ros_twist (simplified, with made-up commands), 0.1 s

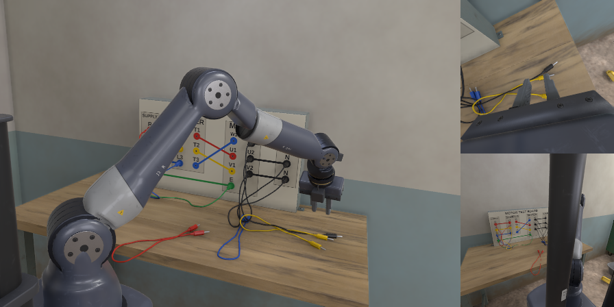R 567 -405 102, 50 -6 -86, -11 -99 0, 28. Base. Camera -459 -458 503, 92 30 -25, 32 -94 5

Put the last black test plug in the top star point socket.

twist: {linear: {x: 0.010, y: -0.018, z: -0.005}, angular: {x: 0.00, y: 0.00, z: -0.40}}
gripper: {position: 0.021}
cmd_vel: {linear: {x: 0.000, y: 0.000}, angular: {z: 0.00}}
